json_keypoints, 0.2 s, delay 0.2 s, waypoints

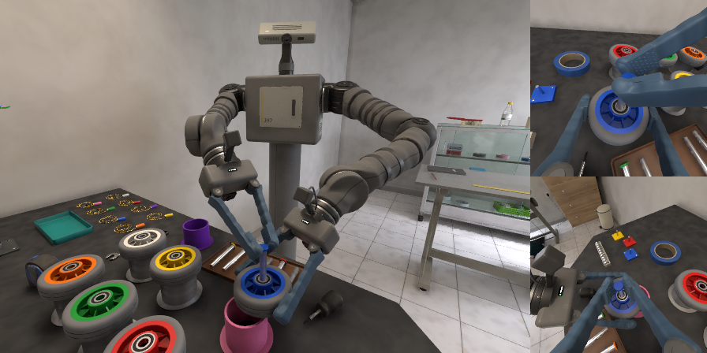R 760 149 166, 44 63 -65, 82 -57 0, 16. L 764 149 81, 67 -47 -57, -57 -82 0, 101. Camera 1082 260 386, -91 -30 -29, -32 95 0
{"right": {"points": [707.4, 73.9, 243.2, 745.0, 159.5, 165.9, 774.6, 138.8, 165.8]}, "left": {"points": [683.9, 205.6, 149.6, 729.4, 99.5, 80.7, 799.1, 198.8, 80.6]}}

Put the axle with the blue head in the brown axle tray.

{"right": {"points": [707.5, 73.5, 283.4, 751.6, 154.8, 206.3, 768.1, 143.4, 206.3]}, "left": {"points": [683.4, 205.7, 150.0, 731.9, 103.2, 81.7, 795.8, 195.2, 80.7]}}
